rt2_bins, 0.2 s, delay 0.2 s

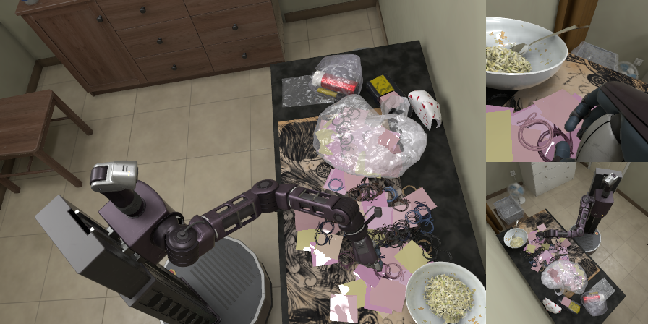R 442 -563 66, 30 -30 -91, -71 -70 0, 6, tips 14 26 91, 15 53 91, 6 37 62, -8 34 55, -18 33 50. Camera 94 -759 1375, 21 49 -84, 69 -69 -23

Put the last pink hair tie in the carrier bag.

0 139 115 115 128 128 128 236 128 128 128 128 128 128 128 128 128 128 128 128 128 128 128
